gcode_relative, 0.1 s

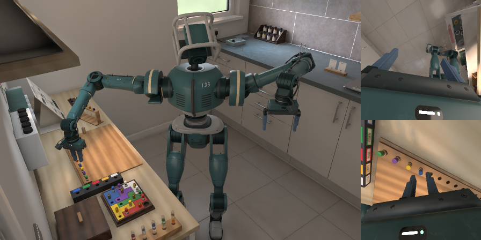R 293 -598 86, 0 0 -100, -18 -98 0, 26. L 345 380 355, 0 0 -100, 0 -100 0, 110. Base. Camera 1408 141 1013, -85 -14 -51, -14 99 -4

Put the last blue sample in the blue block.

T1 G91 G1 X0.0 Y0.0 Z-3.0
